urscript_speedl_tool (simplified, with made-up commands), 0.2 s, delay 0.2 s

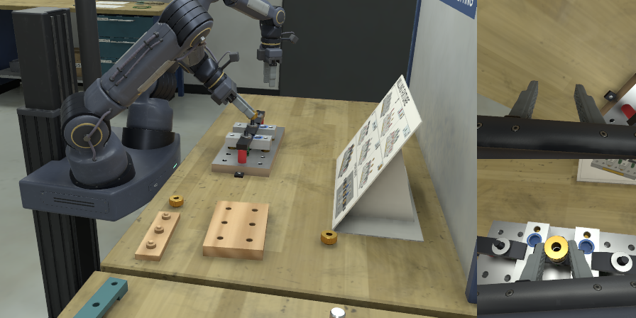R 38 435 1434, 72 69 1, 1 0 -100, 30. L 114 427 1777, 0 100 0, 27 0 -96, 49. Base. Camera 559, 1 38 93, 100 -1 0

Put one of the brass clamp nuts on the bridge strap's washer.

right: speedl(in_tool([-0.013, 0.000, 0.017, 0.00, 0.00, 0.00]), a=5)
right: rq_move(211)
left: speedl(in_tool([0.000, 0.000, 0.000, 0.00, 0.00, 0.00]), a=5)
left: rq_move(141)
set_base([0.000, 0.000, 0.00])
